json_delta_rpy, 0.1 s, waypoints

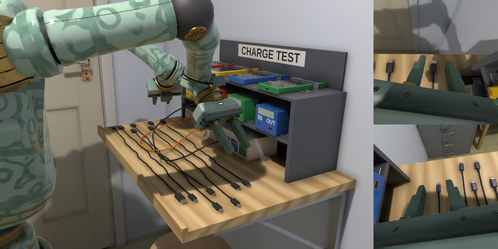R 534 -255 85, 8 -76 -64, -99 -11 0, 38. L 548 228 89, 18 74 -64, 97 -23 0, 37. Base. Camera 101 -855 372, 43 85 -30, 89 -45 -1

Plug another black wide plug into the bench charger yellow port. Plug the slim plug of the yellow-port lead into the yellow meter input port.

{"right": {"position": {"x": 6.5, "y": -7.8, "z": -23.2}, "rotation": {"roll": -0.2, "pitch": -0.5, "yaw": -7.7}}, "left": {"position": {"x": 11.1, "y": 1.0, "z": -27.0}, "rotation": {"roll": -0.6, "pitch": -0.2, "yaw": 7.2}}, "base": {"forward": -0.3, "left": 0.1, "turn_left": 0.0}}
